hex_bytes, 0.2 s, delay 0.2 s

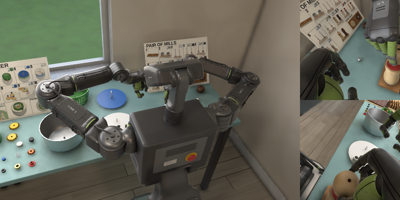R 170 895 971, 11 95 -29, -94 0 -34, 31, tips 16 15 124, 15 76 125, 6 45 63, -10 43 56, -22 42 51. L 27 861 985, 36 92 -16, -41 0 -91, 13, tips 18 -27 107, 17 -67 108, 6 -44 74, -10 -40 66, -22 -39 59. Base. Camera 1079, 4 67 74, 100 -6 0

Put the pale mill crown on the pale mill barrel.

7FC800805800800800D5B800800800800800800800800800800800800800800800800800800800800800DDD800800800800800800800800800800800800800800800800800800
